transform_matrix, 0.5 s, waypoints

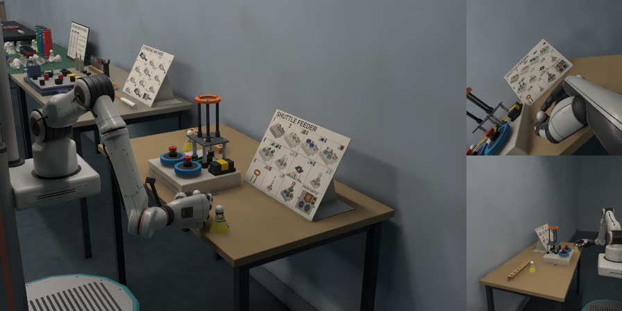R 420 -386 72, 54 82 -19, 84 -55 1, 16, tips 22 40 177, 22 92 179, 9 62 105, -14 57 94, -30 55 85. Base. Camera -409 -1990 875, 49 80 -35, 86 -52 0
matrix: 0.098 0.837 0.538 0.420 0.162 -0.547 0.822 -0.386 0.982 0.007 -0.189 0.072; gripper: 0.016; thumb: 0.022 0.040 0.177; index: 0.022 0.092 0.179; middle: 0.009 0.062 0.105; ring: -0.014 0.057 0.094; little: -0.030 0.055 0.085
base: 0.000 0.000 0.000

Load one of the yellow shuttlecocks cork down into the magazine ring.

matrix: 0.096 0.841 0.532 0.421 0.164 -0.540 0.825 -0.386 0.982 0.008 -0.190 0.073; gripper: 0.000; thumb: 0.022 0.043 0.177; index: 0.022 0.082 0.177; middle: 0.009 0.062 0.101; ring: -0.014 0.058 0.090; little: -0.029 0.056 0.081
